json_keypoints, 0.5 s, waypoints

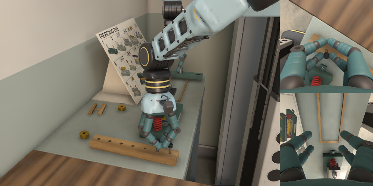R 276 -129 937, 0 0 -100, -96 27 0, 57, tips 18 -37 131, 19 36 131, -19 36 130, -19 -37 131. L 338 329 883, -5 20 -98, 97 24 0, 0, tips 19 8 129, 19 -7 128, -19 -13 130, -19 13 130. Base. Camera 376 906 1273, 2 -92 -40, -100 -2 -1
{"right": {"points": [276.1, -128.6, 1056.7, 312.8, -139.1, 936.6, 239.0, -118.3, 936.7], "thumb": [18.4, -36.7, 131.3], "index": [18.6, 36.2, 130.5], "middle": [-18.6, 36.1, 130.5], "ring": [-18.6, -37.3, 131.2]}, "left": {"points": [344.4, 304.6, 1000.4, 348.2, 331.0, 883.0, 328.8, 326.1, 883.0], "thumb": [18.6, 8.0, 128.8], "index": [18.6, -7.1, 128.3], "middle": [-18.6, -12.9, 130.2], "ring": [-18.6, 13.1, 130.2]}, "base": [0.0, 0.0, 0.000]}

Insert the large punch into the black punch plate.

{"right": {"points": [274.8, -128.4, 1056.2, 312.7, -139.3, 936.5, 238.6, -118.3, 935.9], "thumb": [18.4, -36.9, 131.3], "index": [18.6, 36.5, 130.6], "middle": [-18.6, 36.5, 130.5], "ring": [-18.6, -37.0, 131.2]}, "left": {"points": [337.4, 258.1, 1105.1, 341.0, 284.4, 987.6, 321.6, 279.5, 987.7], "thumb": [18.6, 7.8, 129.0], "index": [18.6, -5.9, 127.8], "middle": [-18.6, -5.8, 127.7], "ring": [-18.6, 6.0, 127.7]}, "base": [0.2, 0.0, 0.000]}
